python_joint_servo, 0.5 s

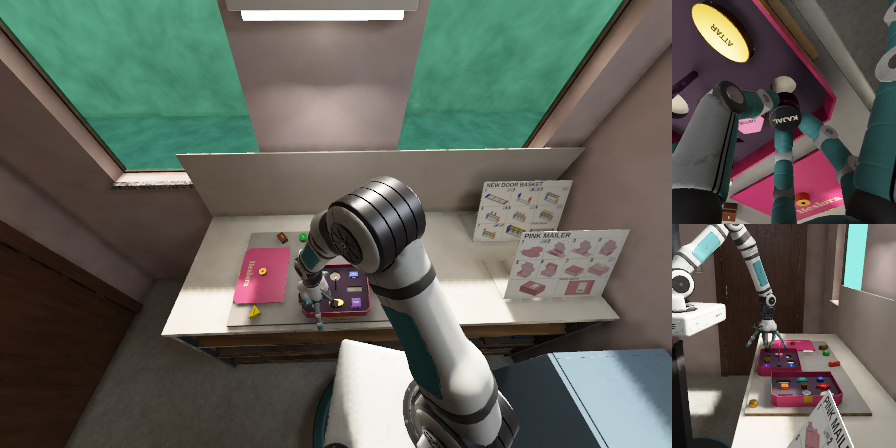R joints -51 37 119 0 24 -46, 338 348 97, 0 0 -100, -13 99 0, 25, tips 0 -21 147, 104 -33 137, 13 17 147, -12 16 147, -104 -33 136. Torso joints 738. Base. Camera 18 205 921, 64 13 -76, 20 -98 0
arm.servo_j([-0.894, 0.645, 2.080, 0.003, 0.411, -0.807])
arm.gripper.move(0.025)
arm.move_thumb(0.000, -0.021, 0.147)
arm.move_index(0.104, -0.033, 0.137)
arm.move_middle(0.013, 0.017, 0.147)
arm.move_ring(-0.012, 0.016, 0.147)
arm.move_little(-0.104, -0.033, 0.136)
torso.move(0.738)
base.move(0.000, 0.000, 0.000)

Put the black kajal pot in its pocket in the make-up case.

arm.servo_j([-0.890, 0.718, 2.057, 0.004, 0.362, -0.814])
arm.gripper.move(0.011)
arm.move_thumb(0.000, -0.018, 0.146)
arm.move_index(0.103, -0.034, 0.137)
arm.move_middle(0.010, 0.014, 0.145)
arm.move_ring(-0.010, 0.014, 0.146)
arm.move_little(-0.103, -0.033, 0.137)
